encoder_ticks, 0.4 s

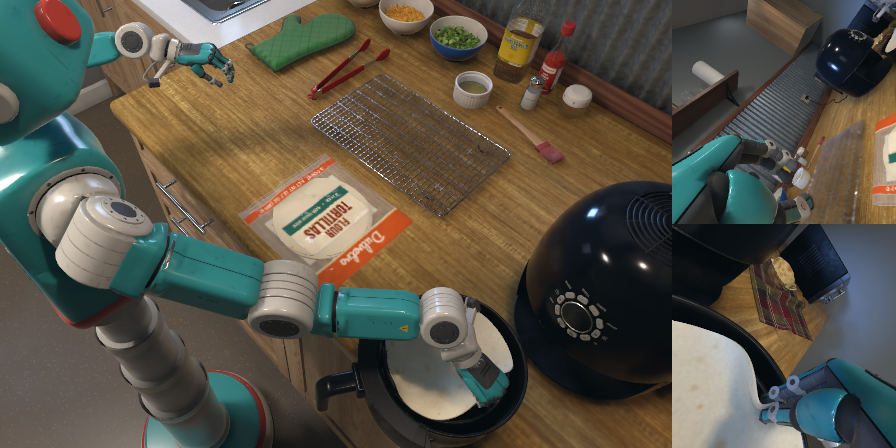R joints 46 37 33 39 -26 -60 40, 320 -533 119, 1 -8 -100, 14 -99 8, 0, tips 10 26 83, 18 32 83, 5 31 84, -6 28 38, -14 28 34. L joints 28 64 -28 110 98 -30 -31, 378 150 232, 40 -41 -82, -58 58 -57, 17, tips 10 -17 82, 16 -44 82, 4 -44 83, -7 -27 43, -14 -26 39. Torso joints 524. Camera -5 -561 855, 41 43 -81, 73 -68 1
2567,2469,2420,2494,1751,1363,2508,0,10,26,83,18,32,83,5,31,84,-6,28,38,-14,28,34,2362,2779,1728,3300,3163,1710,1696,17,10,-17,82,16,-44,82,4,-44,83,-7,-27,43,-14,-26,39,524

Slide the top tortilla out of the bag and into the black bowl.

2568,2470,2420,2493,1751,1363,2508,16,10,17,82,15,45,83,4,45,82,-6,27,42,-13,26,37,2362,2779,1728,3300,3162,1710,1696,17,10,-17,82,16,-44,82,5,-45,82,-7,-27,43,-14,-26,38,524
